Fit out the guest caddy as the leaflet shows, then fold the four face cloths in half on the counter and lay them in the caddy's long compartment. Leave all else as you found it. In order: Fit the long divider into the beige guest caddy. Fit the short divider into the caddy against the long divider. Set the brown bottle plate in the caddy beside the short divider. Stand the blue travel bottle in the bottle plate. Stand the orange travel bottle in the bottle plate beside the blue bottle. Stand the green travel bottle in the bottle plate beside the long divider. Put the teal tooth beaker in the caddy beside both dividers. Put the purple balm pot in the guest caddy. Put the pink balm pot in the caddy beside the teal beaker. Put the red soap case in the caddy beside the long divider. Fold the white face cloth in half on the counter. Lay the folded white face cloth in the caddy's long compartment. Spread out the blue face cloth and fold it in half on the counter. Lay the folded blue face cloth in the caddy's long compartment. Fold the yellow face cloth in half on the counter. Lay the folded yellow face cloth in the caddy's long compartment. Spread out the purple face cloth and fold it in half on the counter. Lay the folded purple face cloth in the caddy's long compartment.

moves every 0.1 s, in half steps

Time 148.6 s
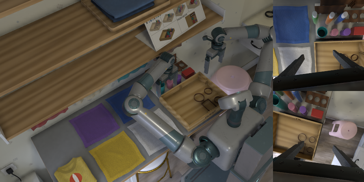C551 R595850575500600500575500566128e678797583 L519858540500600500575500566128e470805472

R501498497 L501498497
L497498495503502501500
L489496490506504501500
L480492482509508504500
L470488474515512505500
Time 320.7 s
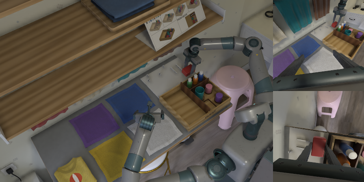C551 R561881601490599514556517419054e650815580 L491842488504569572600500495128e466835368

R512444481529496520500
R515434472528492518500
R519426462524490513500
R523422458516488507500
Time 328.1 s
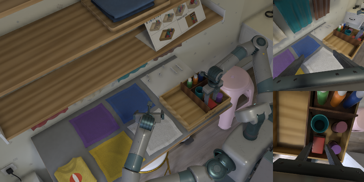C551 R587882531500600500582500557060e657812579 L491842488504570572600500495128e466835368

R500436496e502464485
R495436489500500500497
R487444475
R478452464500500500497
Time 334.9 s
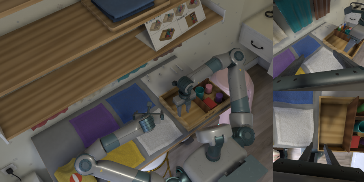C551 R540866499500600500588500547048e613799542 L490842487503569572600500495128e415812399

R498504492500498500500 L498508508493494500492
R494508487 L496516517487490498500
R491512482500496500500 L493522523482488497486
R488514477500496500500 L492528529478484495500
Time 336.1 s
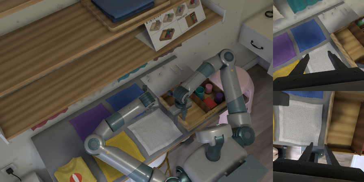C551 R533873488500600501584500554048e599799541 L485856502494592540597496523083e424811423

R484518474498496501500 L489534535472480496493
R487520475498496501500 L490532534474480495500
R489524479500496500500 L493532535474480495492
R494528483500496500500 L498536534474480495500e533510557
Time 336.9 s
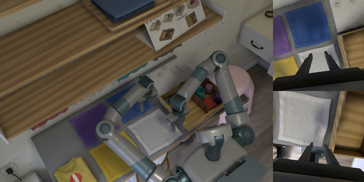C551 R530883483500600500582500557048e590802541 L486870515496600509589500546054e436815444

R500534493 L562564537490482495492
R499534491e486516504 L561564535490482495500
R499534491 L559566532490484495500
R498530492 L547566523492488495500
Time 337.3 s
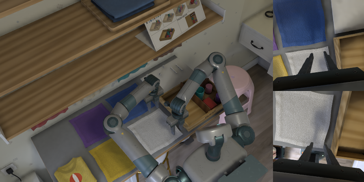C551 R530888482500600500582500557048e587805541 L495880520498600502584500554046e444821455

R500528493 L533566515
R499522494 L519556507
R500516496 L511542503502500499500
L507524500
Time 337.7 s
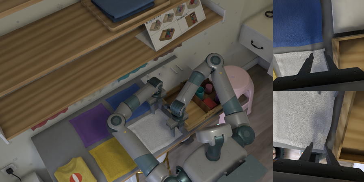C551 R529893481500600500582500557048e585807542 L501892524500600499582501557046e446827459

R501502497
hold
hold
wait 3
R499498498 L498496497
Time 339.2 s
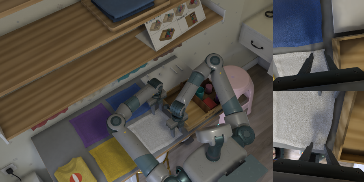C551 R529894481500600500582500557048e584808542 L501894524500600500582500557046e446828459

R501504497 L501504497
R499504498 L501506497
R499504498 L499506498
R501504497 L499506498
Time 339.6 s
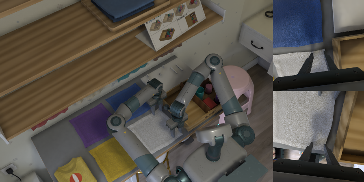C551 R529895481500600500582500557048e584808542 L501895523500600500582500557046e446829459

R501506497 L501506497
R502506499 L501506497
R502506499 L502506499
R502504499500500500497 L502506499
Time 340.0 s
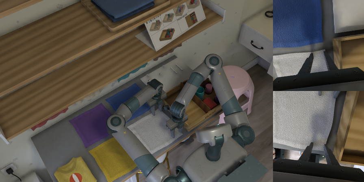C551 R529896481500600500582500557048e584809542 L501896524500600500582500557046e445829459

R501506497 L502506499
hold
hold
L501504497
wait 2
R502504499500500500495 L502504499500500500494
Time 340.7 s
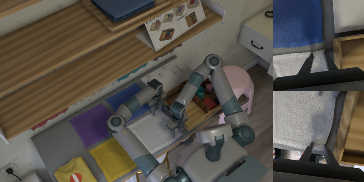C551 R529896481500600500582500557045e584809542 L501896524500600500582500557045e446829459

hold
R502502499
hold
R502504499500500500494 L501504497500500500495
hold
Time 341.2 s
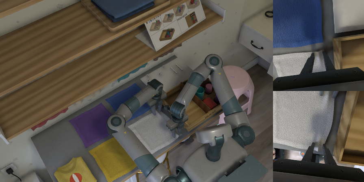C551 R529896481500600500582500557035e584809542 L501896524500600500582500557036e446829459

L501502497
hold
R502504499502500499494 L501504497500500500494
hold
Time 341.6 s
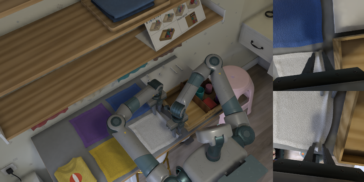C551 R529896481500600500582500557030e584809542 L501896523500600500582500557030e446829459

hold
hold
R501504497500500500494 L502504499499500498494
hold
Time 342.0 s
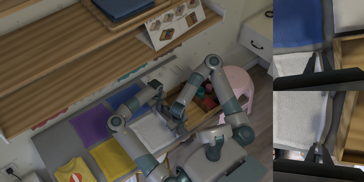C551 R529896481499600500582500557025e584809542 L501896523500600500582500557025e446829459

hold
R502502499 L501504497500500500500
R502504499499500498495 L501504497500500500495
hold
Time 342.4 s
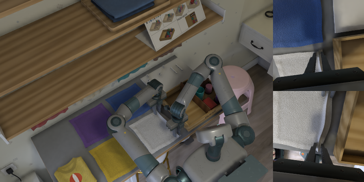C551 R529896481500600500582500557020e584809542 L501896523500600500582500557021e446829459

hold
hold
R502502499500500500494 L502504499500500500494
hold
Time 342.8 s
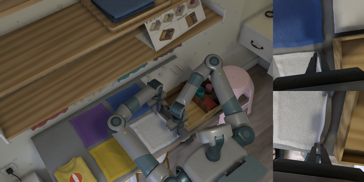C551 R529896481500600500582500557015e584809542 L501896523500600500582500557015e446829459

R502504499
hold
R502504499500500500495 L502506499500500500495
L502504499
hold
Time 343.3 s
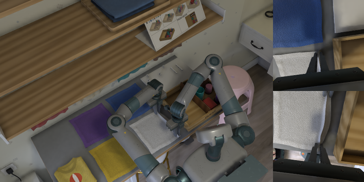C551 R529896481499600500582501557011e584810543 L501896523500600500582500557011e446829459

hold
R501504497502498499496 L501504497500500500496
hold
hold
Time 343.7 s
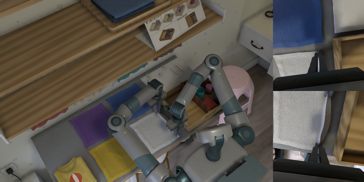C551 R529896481500600500582500557007e584809542 L501896524500600500582500557007e446829459

R502504499500500500500
hold
hold
hold
L501506497
hold
L501504497
hold
hold
hold
hold
L501506497
hold
L501504497
hold
hold
hold
hold
L501506497
hold
L501504497
hold
hold
hold
hold
L501506497
hold
L501504497
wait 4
L501506497
hold
L501504497
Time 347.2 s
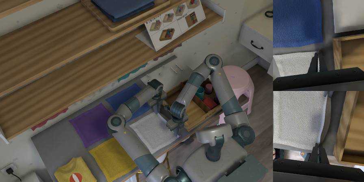C551 R529896481499600500582500557007e584809542 L501896524500600500582500557007e446829459

hold
hold
hold
hold
hold
L501506497
hold
L501504497
hold
hold
hold
hold
L501506497
hold
L501504497
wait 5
R498496497501500497500 L498496497501500497500
R497486495503500493500 L494486494502500496500
R490472492505500492500 L489474490505500492500
R484462486506500491500 L485462488506500491500
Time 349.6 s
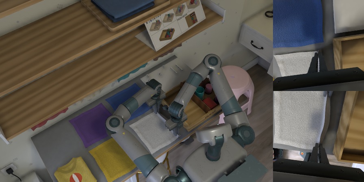C551 R528894480503600502582497557006e582808541 L500894523503600501582497557006e444829457

R480458482508500490500 L481458484508500490500
R476460480507500489500 L477458481508500490500
R473464479507500489500 L473462479507500489500
R470468478507500489500 L470466478507500489500
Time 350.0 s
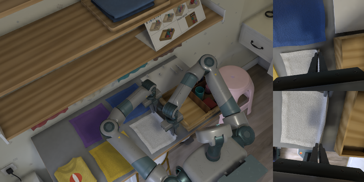C551 R524887477509599506582489557006e574802535 L495887520509599506582489557006e438828451

R468470478508500490500e447474460 L466470476507500489500
R465474474508500490500e443476457 L465474474507500489500
R464478473508500490500e442480456 L463478474507500489500
R462484472506500491500e441488457 L462484472505500490500
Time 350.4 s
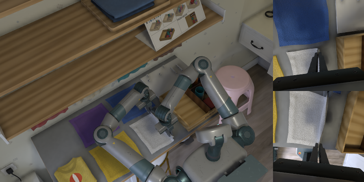C551 R518883473515598511581481556006e564797528 L489883516515598510581481556006e430828442

R462488472506500491500e441494457 L462488472506500491500
R462492472506500491500e440498455 L461492470506500491500
R462498472507500489500e438502453 L461498470508500490500
R462502472507500489500 L462500472507500489500
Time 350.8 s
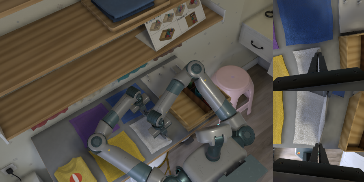C551 R511882469521597514579474555006e554796520 L482882511521597515579475555006e423831433

R463506474508500490500 L463506474507500489500
R465510474508498490500 L464508475507500489500
R468514475506498491500 L466514476506500491500
R469518477506500491500 L469518477506500491500
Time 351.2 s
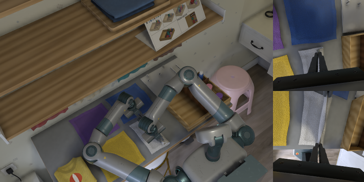C551 R504884464527594519577467554006e544798511 L475884507527594519577467554006e417836423

R473522479506500491500 L473522479506500491500
R475526482508500490500 L474526481507500489500
R478530483508500490500 L478528483507500489500
R482532485508500490500 L482530485508500490500e482532455
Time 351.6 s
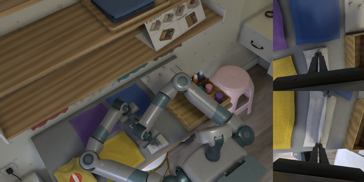C551 R499888461533592523575460552006e535801504 L471888503533592522575460553006e413842414

R488528488506500491500 L488528488506500491500
R494524494 L493524493
R498514497 L498514497502500496500
hold
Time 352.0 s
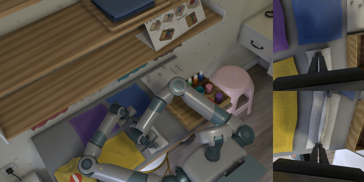C551 R498892460536590525574456551006e530805501 L469892502536590525574456551006e411846410

hold
hold
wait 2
R504498500 L506498501
hold
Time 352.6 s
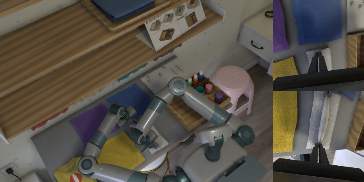C551 R498892460536590525574456551006e530805501 L469892502536590525574456551006e411846409

R506500501502500499500 L506500501
hold
hold
hold
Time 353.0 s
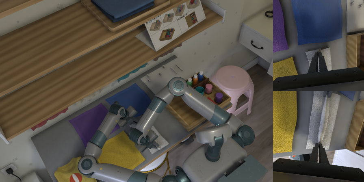C551 R498892460536590525574456551006e530805500 L469893502536590525574456551006e411846409

R502498499500500500512 L503498501500500500512
hold
hold
hold
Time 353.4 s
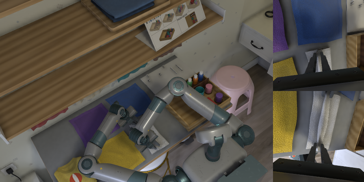C551 R498892460537590525574456551018e530805500 L469893503537590525574456551018e411846410

R503498498498500501512 L502498499501500502512
R500496496498500504500 L498494497499500506500
R494492494494500509510 L493492493495500508510
R487490490491500512500 L488490488491500512500
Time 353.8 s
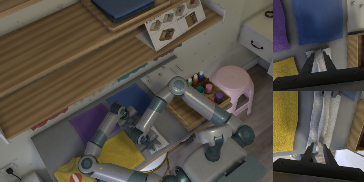C551 R497892459534591523575459552040e531805501 L468892502534591524575459552040e411845410

R483490487489500516506e518492517 L484490486489500516506
R482488485488500519500 L482486485488500519500
R482482485486500520500 L483482484486500520500
R485472488486500520500 L486472485486500520500
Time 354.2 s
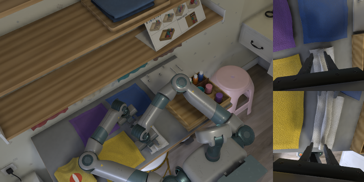C551 R494890457524596517578471555046e534803504 L465890499524596517578471555046e412841412

R489464490486500520500 L491464489486500520500
R497458495486500520500 L497458495486500520500
R503456498488500519500 L502458499486500520500
R506468501491500512500 L503468501
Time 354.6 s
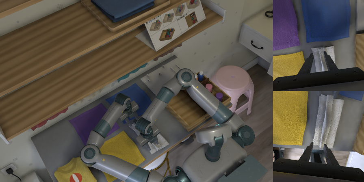C551 R493883456513599509581484557046e540800510 L464883499513599509581484556046e415833418

L504482500
hold
hold
hold
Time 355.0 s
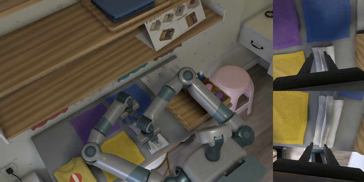C551 R493882456512599508581486557046e542799511 L464882499511599508581486556046e417831420

hold
hold
R503498501
R503498501
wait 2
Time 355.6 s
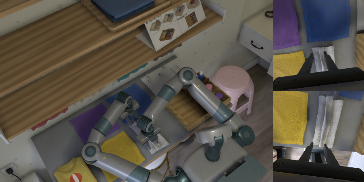C551 R493882456512599508581486557046e542799511 L464882499511599508581486556046e417831420

R510508505497500507511 L509508504496500505511
R516518511493500511522 L518518506492500510523
R522526517491500515500 L525528510488500515500
R521530520489500516506 L526530512489500516505e527492552
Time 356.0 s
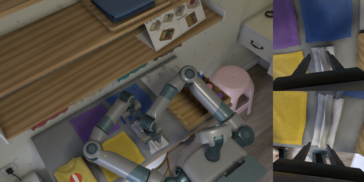C551 R495885458507600505582492557068e546801516 L466885500507600505582491557069e419830425

R519532516490500513500 L521530508491500515500e524492544
R516534511492502510500 L515532505493500511500
R510536505e512520523 L511536503
R506536501499500503500 L506536501
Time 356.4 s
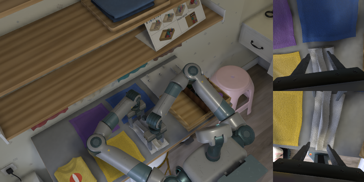C551 R497891461500600500582500557074e551805523 L469891501500600499582500557074e422830431

R498526497 L500526496
R493514493 L492514491
R485504488 L485504488
R482500485 L482498485
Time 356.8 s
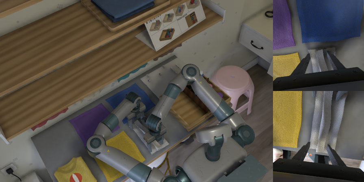C551 R496894460500600500582500557074e549806522 L468894500500600500582500557074e421832430

R480498482 L480498482
R477498481 L477498481
R477498481 L477498481
R477498481 L477496481
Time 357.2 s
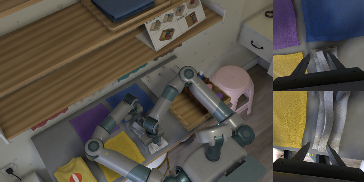C551 R492894457500600500582500557074e545807519 L463894497500600500582500557074e419833426

R477496481 L477496481
R477496481 L476496480
R477496481 L474496481
R475496482 L477496481
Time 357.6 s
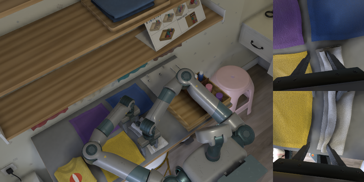C551 R487894454500600500582500557074e541808516 L459894494500600500582500557074e417833421

R477494481 L477494481
R477492481 L478492483
R480486482 L479486485
R482482485 L482480485
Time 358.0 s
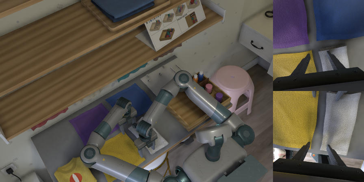C551 R483893451500600500582500557074e538808513 L454893491500600500582500557074e415833417

R489470490e497486488 L489470490
R497466495e505482492 L497464495
R502470499 L501470497
R503484501
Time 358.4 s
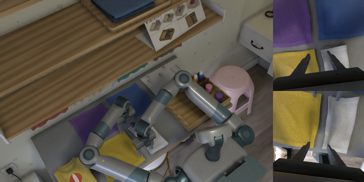C551 R481888449500600500582500557074e538805511 L453888490500600500582500557074e415831415

hold
hold
hold
L504498500
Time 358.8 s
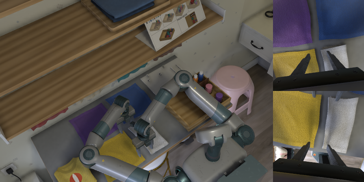C551 R481888450500600500582500557074e538805511 L453888490500600500582500557074e415831415

R507498500500500500497 L508498502500500500497
R512498504498500501500 L513498506
R522500512498500501493 L522500512499500503493
R533500520498500504500 L530500519498500504500
